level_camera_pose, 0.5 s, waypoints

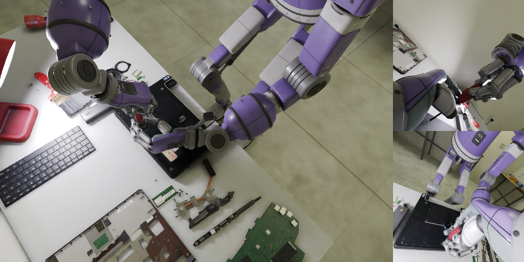R -106 633 374, -1 100 -4, 94 2 35, 12, tips 15 34 123, 23 60 124, 6 62 124, -10 42 56. L -110 681 371, -80 2 60, 60 5 80, 10, tips 15 -30 124, 21 -54 126, 4 -54 125, -10 -35 99. Base. Camera 788, 7 89 45, 100 -8 0
R473658344499600496594502535012t500500500i500500500m500500500r500500500 L472670343420502560560505580010t500500500i500500500m500500500r500500500 B500500500

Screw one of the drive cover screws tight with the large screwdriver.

R474659344499600497572498430000t504535481i498483493m499480491r500501499 Lt500501500
